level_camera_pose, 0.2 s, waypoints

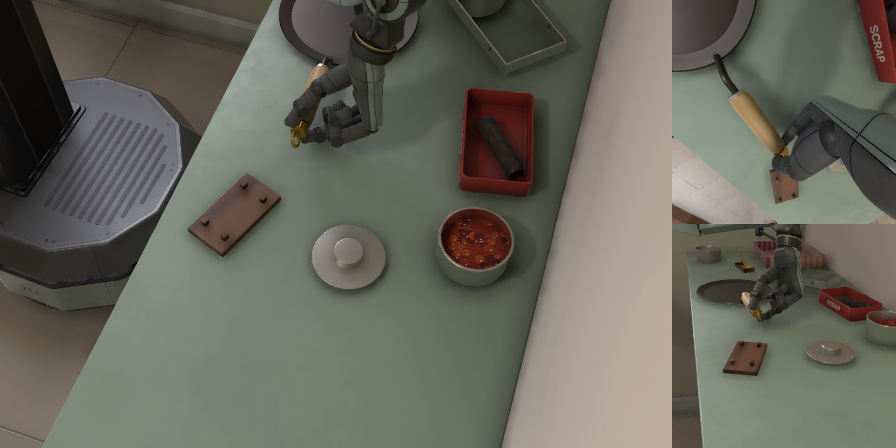R -45 1072 835, -83 51 -23, 54 83 -13, 8, tips 19 37 148, 21 75 150, 8 54 76, -13 52 68. Camera 1122, 0 85 53, 100 0 0
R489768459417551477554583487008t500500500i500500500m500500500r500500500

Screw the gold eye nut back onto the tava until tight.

R489768458415548477552585487000t503513497i502487496m500500501
